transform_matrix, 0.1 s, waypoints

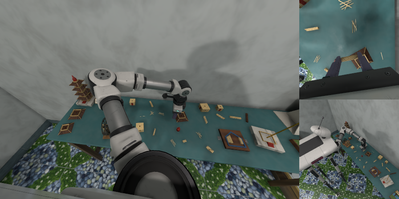R 644 -103 85, 0 2 -100, 100 -8 0, 50. Base. Camera 248 10 638, 67 9 -74, 13 -99 0
matrix: 0.076 0.997 0.003 0.644 0.997 -0.076 0.015 -0.103 0.016 0.002 -1.000 0.085; gripper: 0.050
base: 0.000 0.000 0.000

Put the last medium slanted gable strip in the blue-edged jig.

matrix: 0.083 0.997 0.003 0.626 0.996 -0.084 0.011 -0.196 0.011 0.002 -1.000 0.085; gripper: 0.047
